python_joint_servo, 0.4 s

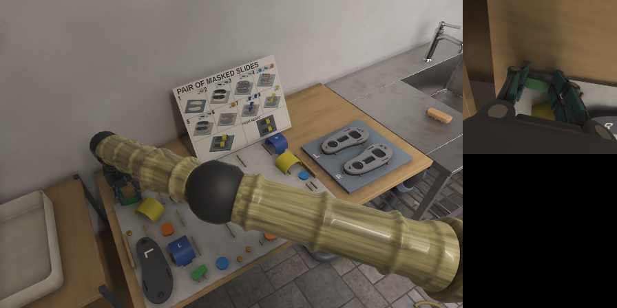R joints 101 -10 -40 43 45 -69 25, 1024 -281 30, 0 1 -100, -70 -72 -1, 45. Torso joints 652. Base. Camera 392 133 853, 33 -62 -71, -91 -41 -7
arm.servo_j([1.763, -0.172, -0.701, 0.750, 0.790, -1.201, 0.435])
arm.gripper.move(0.045)
torso.move(0.652)
base.move(0.000, 0.000, 0.000)

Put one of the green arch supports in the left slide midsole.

arm.servo_j([1.829, -0.182, -0.691, 0.831, 0.781, -1.201, 0.397])
arm.gripper.move(0.041)
